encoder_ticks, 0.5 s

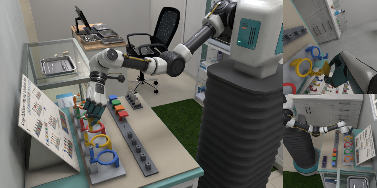R joints 50 3 61 40 -79 -89, 688 -159 180, 49 -1 -87, 14 99 6, 21, tips 14 21 124, 15 70 126, 6 45 63, -11 43 56, -22 42 51. Torso joints 448. Base. Camera 916 563 686, -46 -75 -48, -85 53 -1
2622,2086,2743,2500,1146,1031,21,14,21,124,15,70,126,6,45,63,-11,43,56,-22,42,51,448,0,0,2048

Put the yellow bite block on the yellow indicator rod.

2621,2086,2743,2500,1147,1031,31,14,15,124,15,78,126,6,44,70,-10,41,60,-22,40,54,448,0,0,2048
